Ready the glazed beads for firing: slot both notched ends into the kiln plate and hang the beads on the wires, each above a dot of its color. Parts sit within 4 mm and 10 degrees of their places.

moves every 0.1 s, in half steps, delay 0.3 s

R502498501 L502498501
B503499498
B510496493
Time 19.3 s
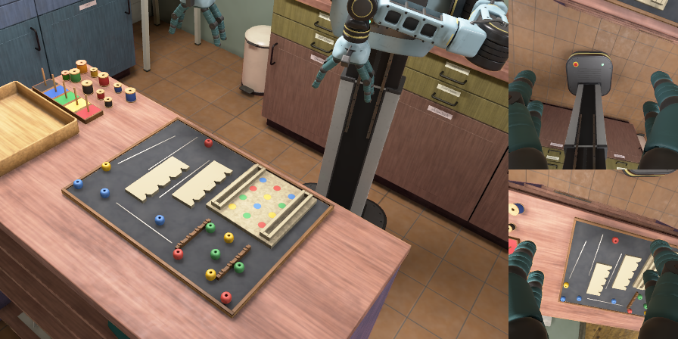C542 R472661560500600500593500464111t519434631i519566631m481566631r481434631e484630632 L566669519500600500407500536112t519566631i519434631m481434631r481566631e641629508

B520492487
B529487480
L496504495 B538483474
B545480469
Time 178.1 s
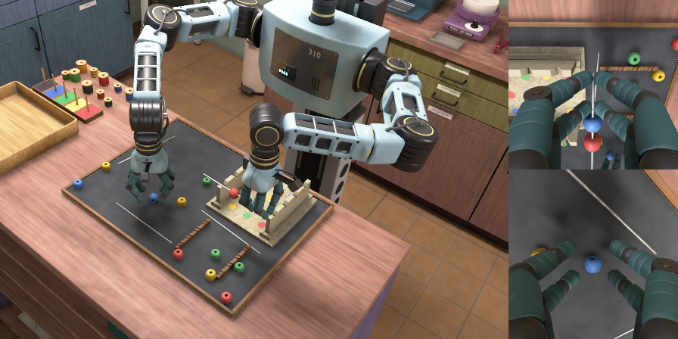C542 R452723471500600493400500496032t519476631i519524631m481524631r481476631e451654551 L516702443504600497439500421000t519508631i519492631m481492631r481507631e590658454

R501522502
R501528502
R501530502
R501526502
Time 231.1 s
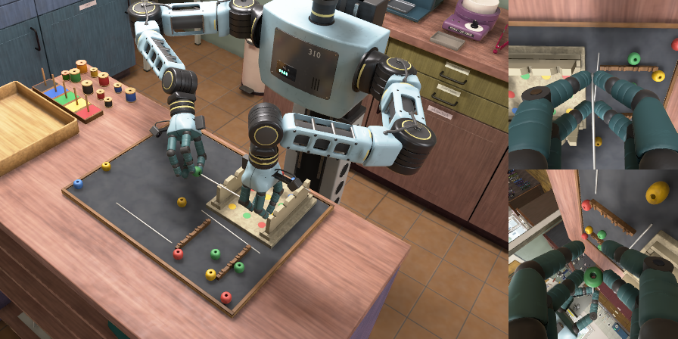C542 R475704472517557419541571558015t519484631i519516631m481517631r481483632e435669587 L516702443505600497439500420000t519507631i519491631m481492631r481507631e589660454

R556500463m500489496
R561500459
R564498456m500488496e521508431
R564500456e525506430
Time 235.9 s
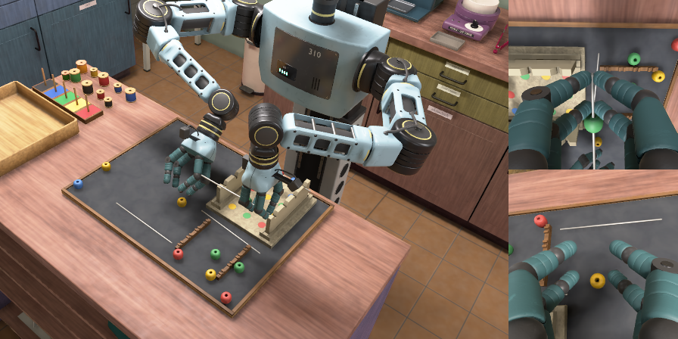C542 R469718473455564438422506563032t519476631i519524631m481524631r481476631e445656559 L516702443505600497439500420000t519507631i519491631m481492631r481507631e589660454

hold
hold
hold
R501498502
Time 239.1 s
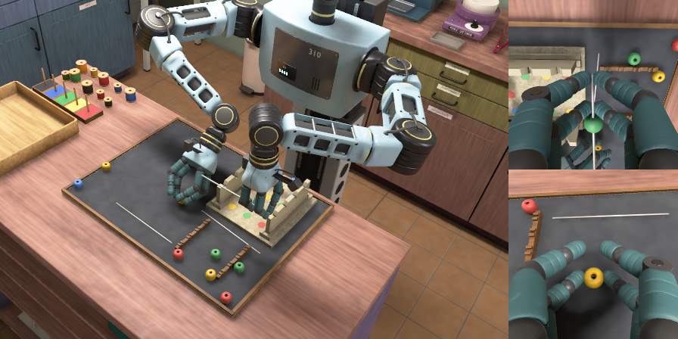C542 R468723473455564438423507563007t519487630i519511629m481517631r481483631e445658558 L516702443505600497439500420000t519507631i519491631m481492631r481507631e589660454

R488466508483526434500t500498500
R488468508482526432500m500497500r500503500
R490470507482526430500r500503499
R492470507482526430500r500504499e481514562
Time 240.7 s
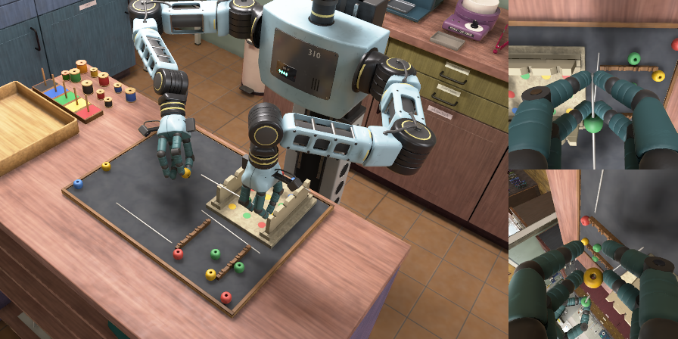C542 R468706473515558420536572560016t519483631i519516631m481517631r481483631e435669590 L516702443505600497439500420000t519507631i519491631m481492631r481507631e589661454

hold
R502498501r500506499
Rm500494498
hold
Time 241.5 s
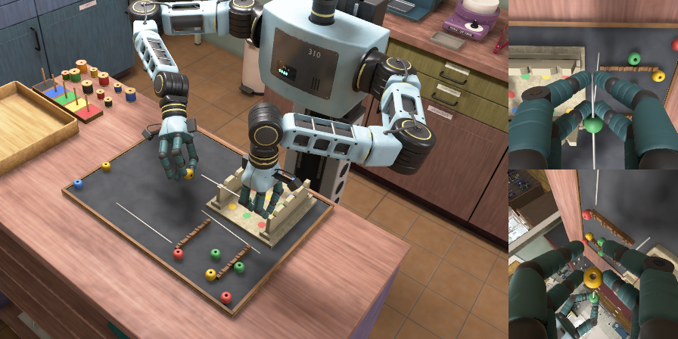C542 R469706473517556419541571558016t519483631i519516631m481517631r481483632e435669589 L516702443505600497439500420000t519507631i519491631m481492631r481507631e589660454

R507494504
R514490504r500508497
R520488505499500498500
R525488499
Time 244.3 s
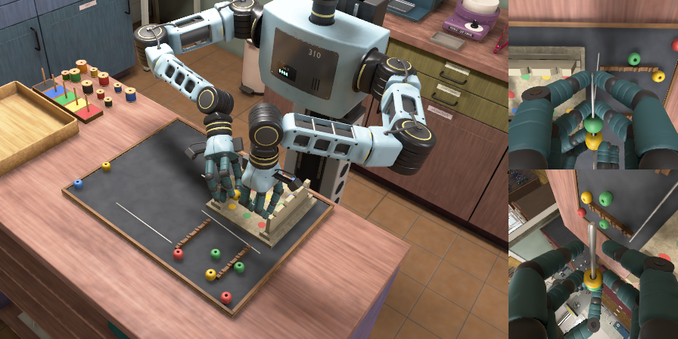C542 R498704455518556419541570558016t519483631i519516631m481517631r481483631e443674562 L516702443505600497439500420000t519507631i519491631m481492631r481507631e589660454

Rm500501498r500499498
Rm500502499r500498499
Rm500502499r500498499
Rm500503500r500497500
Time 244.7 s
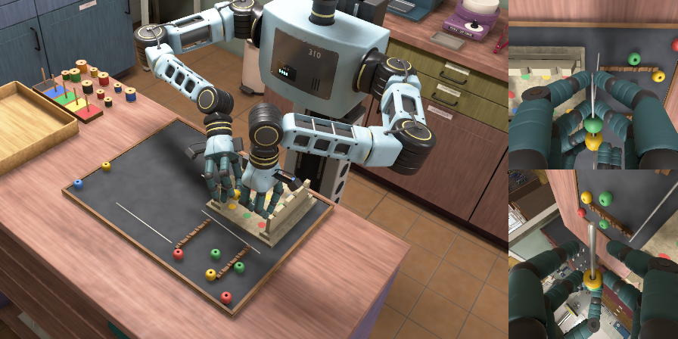C542 R498704455518556419541570558030t519477631i519523631m481518630r481481630e443674562 L516702443505600497439500420000t519507631i519491631m481492631r481507631e589660454

Rm500505501r500496501
R501498504m500505502r500496501
R500496508r500497501
R496490516e491488513
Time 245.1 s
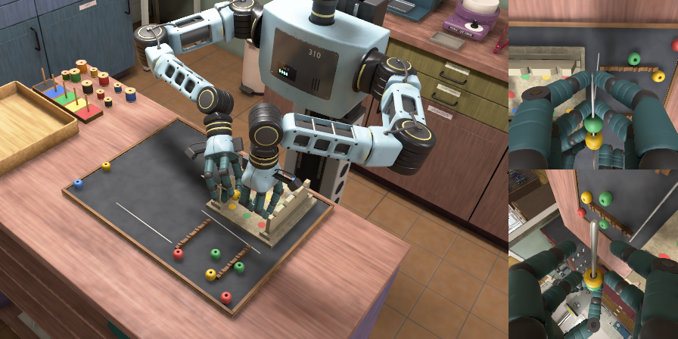C542 R498704455518556419541570558032t519476631i519524631m481521629r481479630e443674562 L516702443505600497439500420000t519507631i519491631m481492631r481508631e589660454

R491484526499498502500
R478478540496494509500
R466472554495486518500
R449468567494478531500
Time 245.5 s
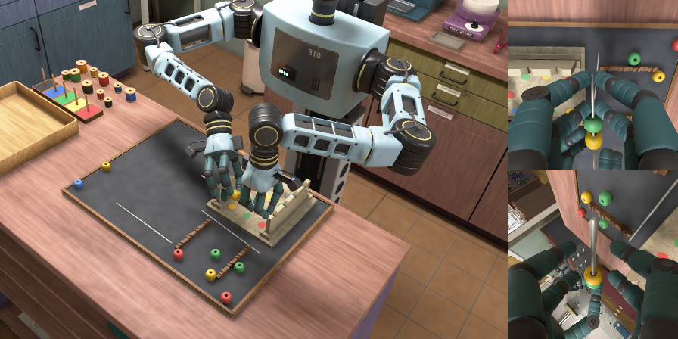C542 R497703457518556419541571558032t519476631i519524631m481524631r481476631e442672564 L516702443505600497439500420000t519507631i519491631m481492631r481508631e589660454

R435468575493470540500
R429474569491464548500e475452593 Le498500501
R428480554491460555500
R436492525490456559500
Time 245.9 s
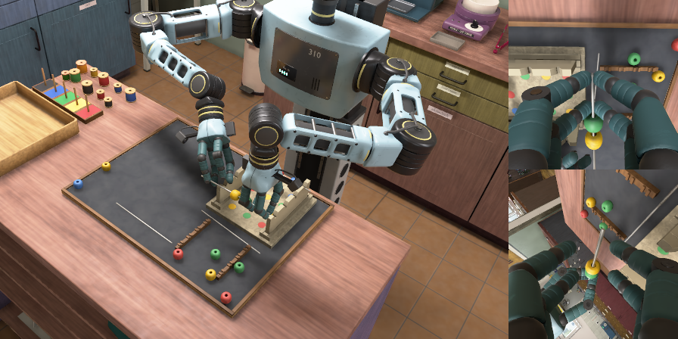C542 R491699465518556419528576558032t519476631i519524631m481524631r481476631e438669571 L516702443505600497439500420000t519507631i519491631m481492631r481508631e589660454

R449502496488456560500
R462514463488456560500
R474522441489456562500
R484528423489454562500
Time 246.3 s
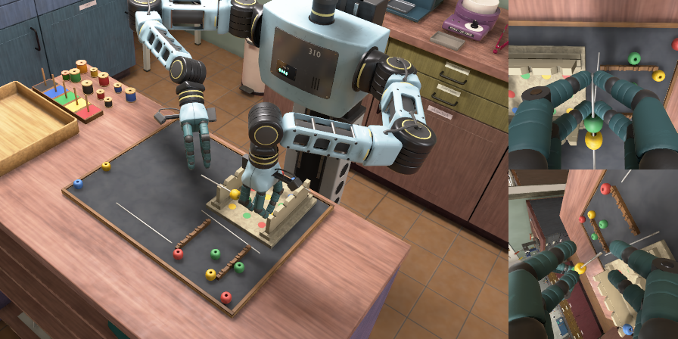C542 R479696473519557420489582556032t519475631i519524631m481524631r481476631e435662585 L516702444505600497439500420000t519507631i519491631m481492631r481508631e589660454

R488532418489456562500
R492534415487456562500
R492534417487456562500
R492536417487456562500
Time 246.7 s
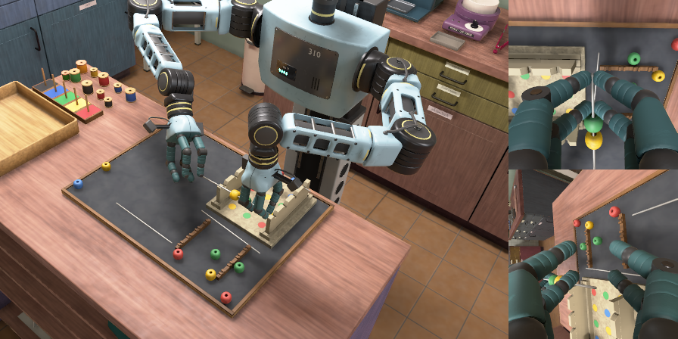C542 R475700463520559421448574542032t519475631i519524631m481524631r481476631e436660579 L516702443505600497439500420000t519507631i519491631m481492631r481508631e589660454

R492536417486456560500
R495538420488456560500
R496540424488456560500
R497544434489460555500
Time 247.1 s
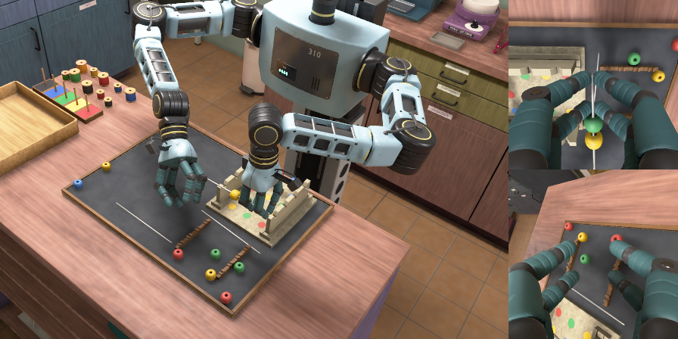C542 R473706449519560422417552520032t519475631i519524631m481524631r481476631e441660566 L516702443505600497439500420000t519507631i519491631m481492631r481508631e589660454

R499544446488464551500
R502544464490470543500
R504540478492474536500
R503532489495482524500
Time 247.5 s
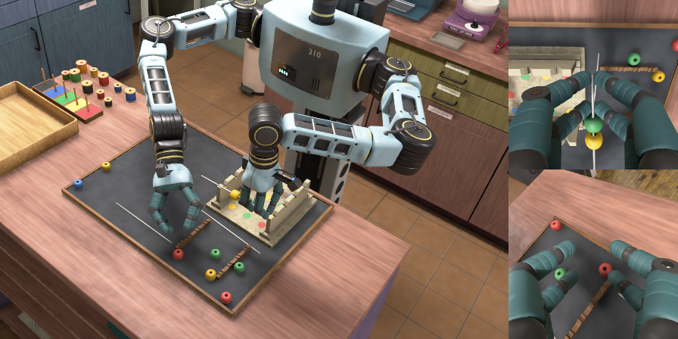C542 R472714435518562423402519492032t519475631i519524631m481524631r481476631e449665551 L516702443505600497439500420000t519507631i519491631m481492631r481508631e589660454

R503524497496488516500
R502512501
R503506503499498504500
hold
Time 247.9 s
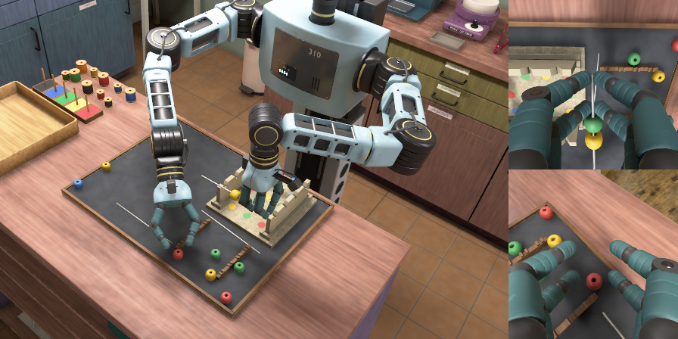C542 R472720431518562423402502479032t519475631i519524631m481524631r481476631e452669548 L516702443505600497439500420000t519507631i519491631m481492631r481508631e589660454

hold
hold
hold
hold
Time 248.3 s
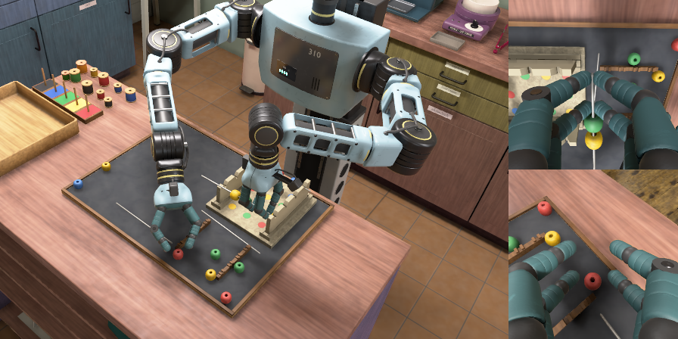C542 R472721431517562423402500478032t519475631i519524631m481524631r481476631e452669548 L516702443505600497439500420000t519507631i519491631m481492631r481508631e589660454

R502498506
hold
hold
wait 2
R503498503e502518499
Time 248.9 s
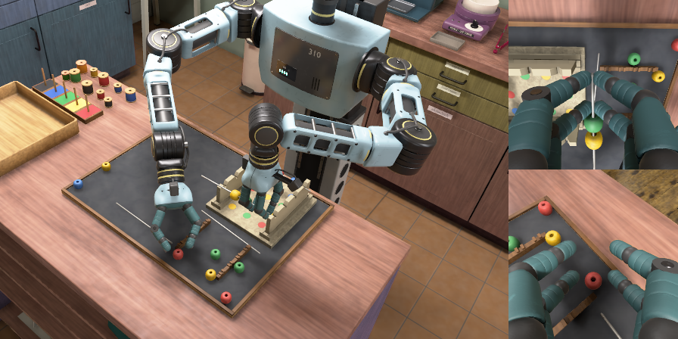C542 R472721431517562423402500478032t519475631i519524631m481524631r481476631e452669548 L516702443505600497439500420000t519507631i519491631m481492631r481508631e589660454

Re501536504
Re502552508
Re506560507
Re510558505
hold
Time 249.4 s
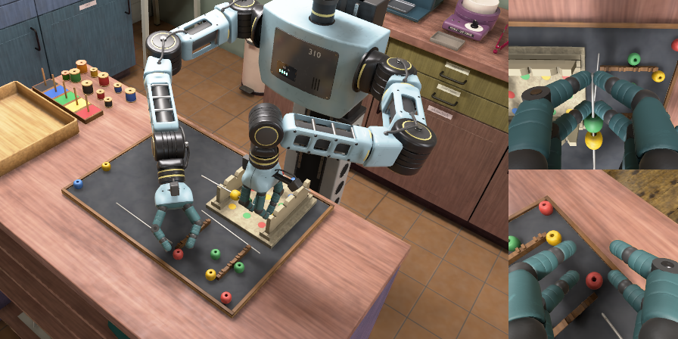C542 R473721431517562423402500478032t519475631i519524631m481524631r481476631e452673549 L516702443505600497439500420000t519507631i519491631m481492631r481508631e589660454

hold
hold
R501498502
hold
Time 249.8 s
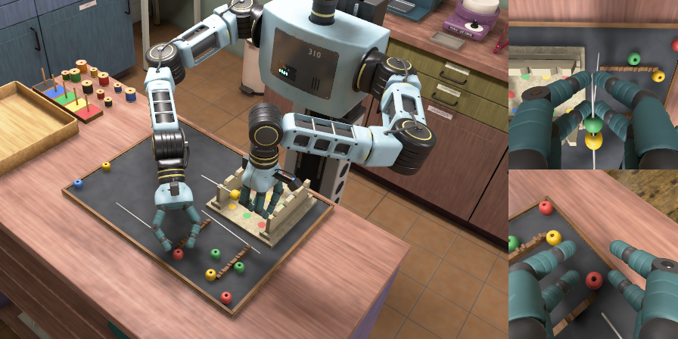C542 R472721432517562423402500478032t519475631i519524631m481524631r481476631e453681550 L516702443505600497439500420000t519507631i519491631m481492631r481508631e589660454

hold
R501506502
R501514502
R501524502
R501530502
R503528503
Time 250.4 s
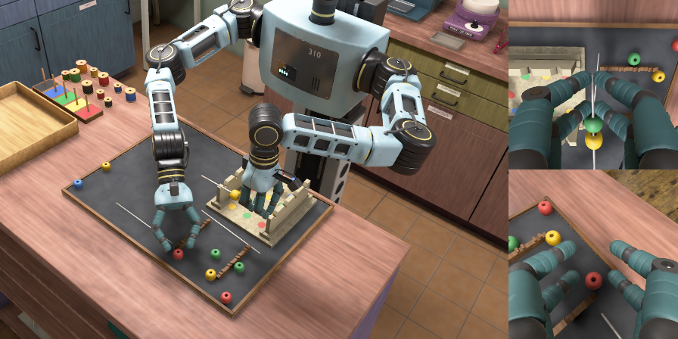C542 R472721431517562423402500478032t519475631i519524631m481524631r481476631e453681550 L516702443505600497439500420000t519507631i519491631m481492631r481508631e589660454

R503522503
hold
hold
hold
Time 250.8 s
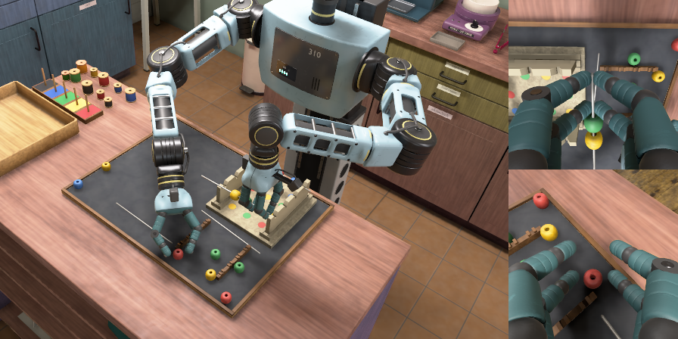C542 R472727431517562423402500478032t519475631i519524631m481524631r481476631e454683549 L516702443505600497439500420000t519507631i519491631m481492631r481508631e589660454

hold
hold
Rt500505500i500495500m500495500r500504500
R499498502500498500500
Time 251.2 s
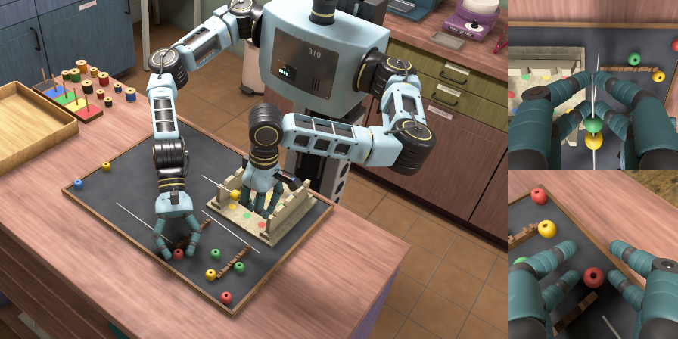C542 R472728431517562423402500478032t519475631i519524631m481524631r481476631e455683549 L516702443505600497439500420000t519507631i519491631m481492631r481508631e589660454

Rt500505500i500495500m500495500r500504500
Rt500505500i500495500m500495500r500504500
R501492504500502500500r500504500
R501486504t500501499i500497499m500497499r500503499
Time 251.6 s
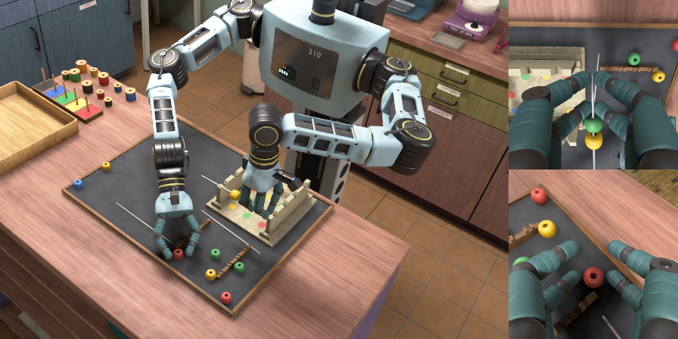C542 R472728431517562423402500478026t519479631i519521631m481521631r481478631e455683549 L516702443505600497439500420000t519507631i519491631m481492631r481508631e589660454

R500478508500506494500t500503498i500493497m500492497r500507497
R498472515502510487500t500504498i500492497m500491496r500509497
R497466524503518476500m500491497
R493464531505524467500i500497499
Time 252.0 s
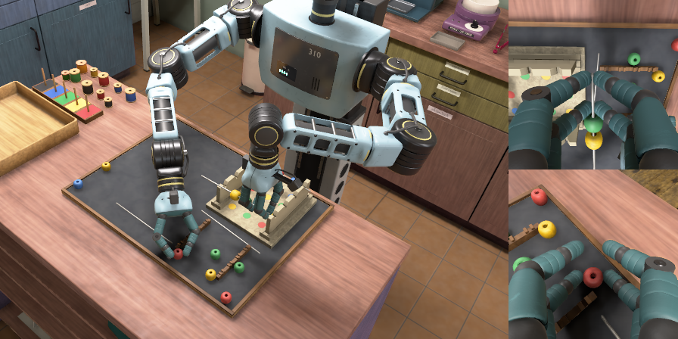C542 R472727431517562423402500478016t519483630i519516631m481518631r481481631e454683550 L516702443505600497439500420000t519507631i519491631m481492631r481508631e589660454

R492466542508532456500
R489470549510538449500
R489472553510542443500
R487474556512542440500
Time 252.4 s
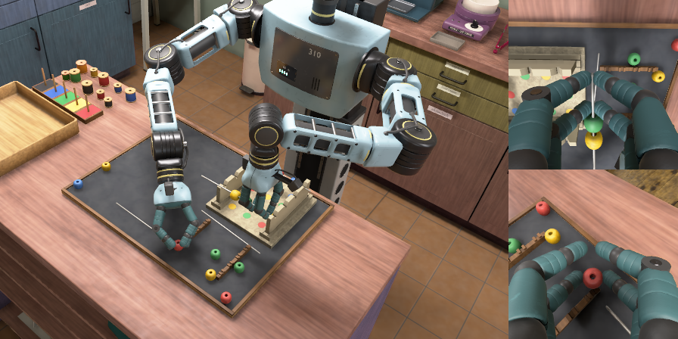C542 R471722434517561423402512487006t519487629i519510628m481517630r481481630e451682553 L516702443505600497439500420000t519507631i519491631m481492631r481508631e589660454

R488474558512544440500
R490478559512544440500
R490478559512544440500
R492480559512544440500
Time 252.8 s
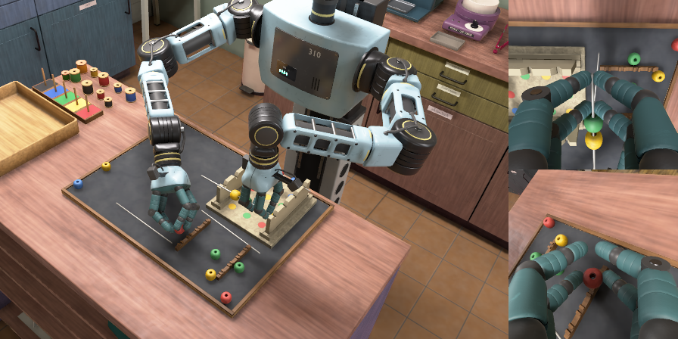C542 R469717442519560422410542511006t519487629i519510628m481517630r481482630e446682561 L516702443505600497439500420000t519507631i519491631m481492631r481508631e589660454

R493480560512544440500
R493480560512544440500
R495480560512544440500
R495482562512542440500
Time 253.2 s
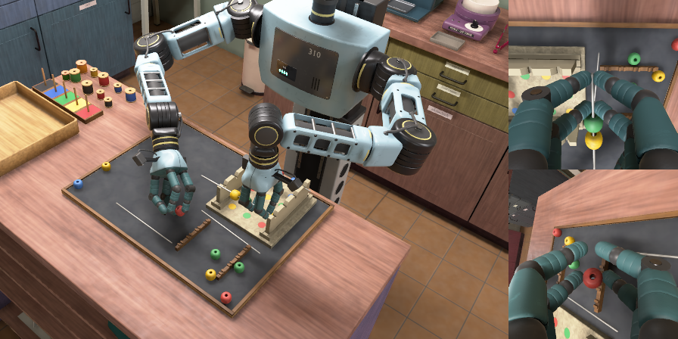C542 R467713453519559421439570537006t519487629i519510628m481517630r481482630e441684573 L516702443505600497439500420000t519507631i519491631m481492631r481508631e589660454

R499482561511542438500
R501482560512544440500
R505484553512542440500
R511486545511540445500
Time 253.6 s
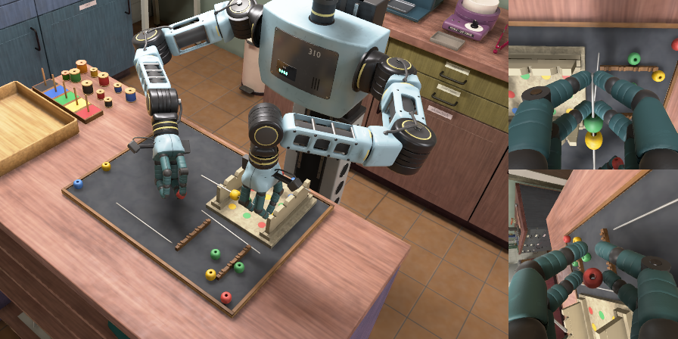C542 R466710462519557420473581552006t519487629i519510628m481517630r481482630e439685580 L516702443505600497439500420000t519507631i519491631m481492631r481508631e589660454

R515490531509536452500
R518492520508530458500
R519496507506522469500
R516498499504516478500
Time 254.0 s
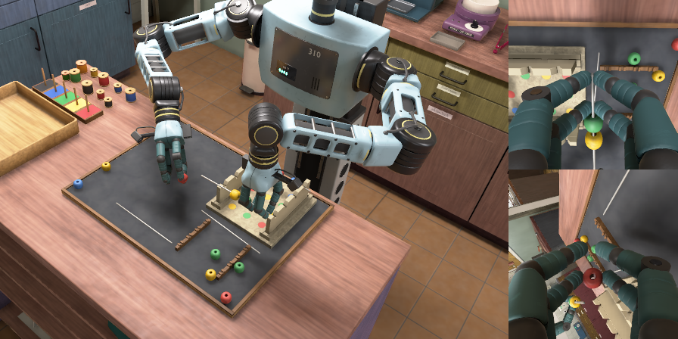C542 R466708471518556419515580559006t519487629i519510628m481517630r481482630e438686589 L516702443505600497439500420000t519507631i519491631m481492631r481508631e589660454

hold
hold
hold
R502498501500500500500
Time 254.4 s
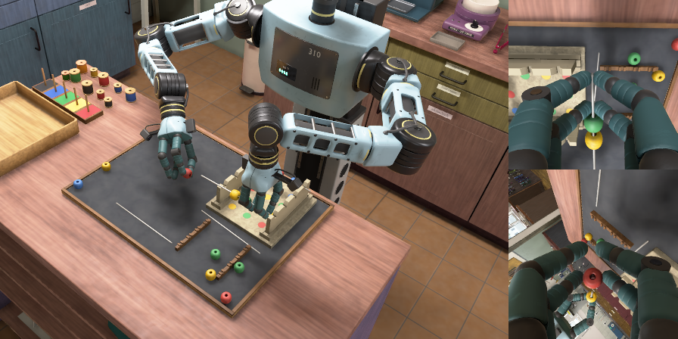C542 R469707473517556419540571557006t519487629i519510628m481517630r481482630e439689590 L516702443505600497439500420000t519507631i519491631m481492631r481508631e589660454

hold
hold
hold
hold
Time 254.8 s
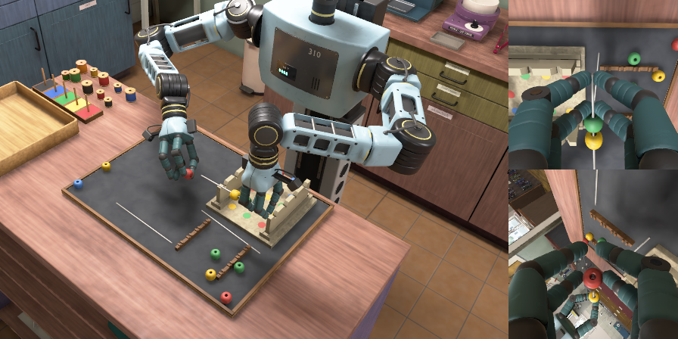C542 R470707473517556419542571557006t519487629i519510628m481517630r481482630e439689590 L516702443505600497439500420000t519507631i519491631m481492631r481508631e589660454

hold
R505496503
R509494504
R518490503
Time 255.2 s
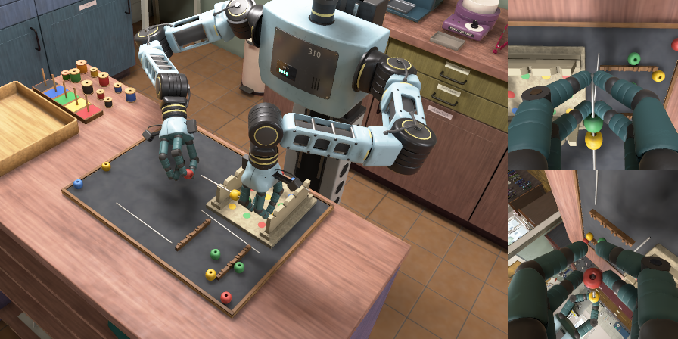C542 R470707473517556419542571557006t519487629i519510628m481517630r481482630e439689590 L516702443505600497439500420000t519507631i519491631m481492631r481508631e589660454

R521490502499498498500
R525490499
R524492495
R524496491
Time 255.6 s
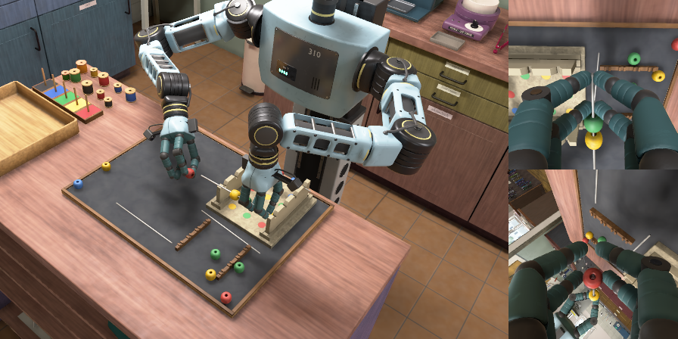C542 R471706473517555419542571557006t519487629i519510628m481517630r481482630e439689590 L516702443505600497439500420000t519507631i519491631m481492631r481508631e589660454

R523498487
R527498484
R532498480
R542498473
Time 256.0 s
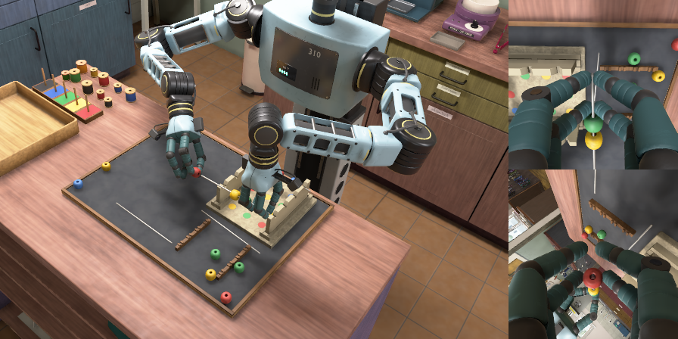C542 R474705472519555419542570557006t519487629i519510628m481517630r481482630e440689588 L516702443505600497439500420000t519507631i519491631m481492631r481508631e589660454

R549498469
R551498466
R545498470
R535498477
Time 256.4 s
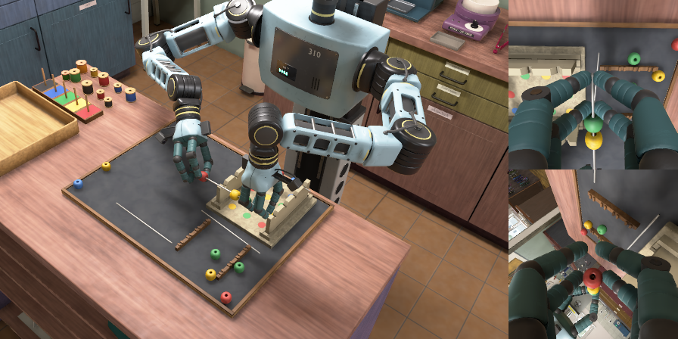C542 R480705468519555419542570557006t519487629i519510628m481517630r481482630e442692580 L516702443505600497439500420000t519507631i519491631m481492631r481508631e589660454

R523498487
hold
hold
hold
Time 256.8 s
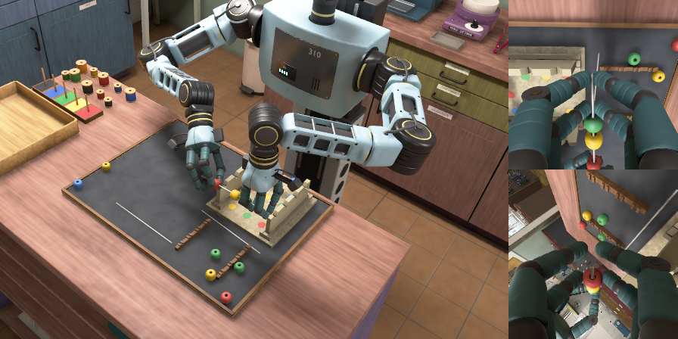C542 R487705462519555419542570558006t519487629i519510628m481517630r481482630e445693573 L516702443505600497439500420000t519507631i519491631m481492631r481508631e589660454

hold
hold
hold
hold
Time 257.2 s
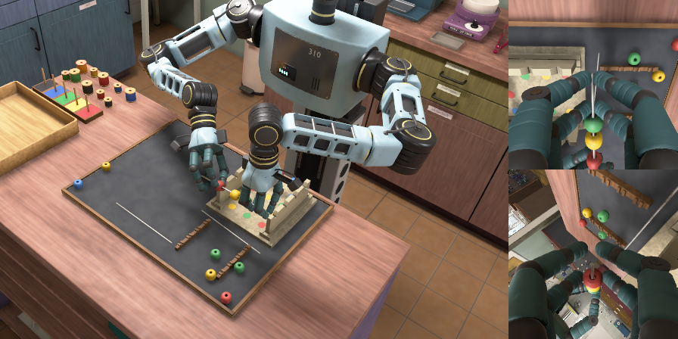C542 R488705462519555419542570557006t519487629i519510628m481517630r481482630e445693573 L516702443505600497439500420000t519507631i519491631m481492631r481508631e589660454

R500498500
hold
hold
hold
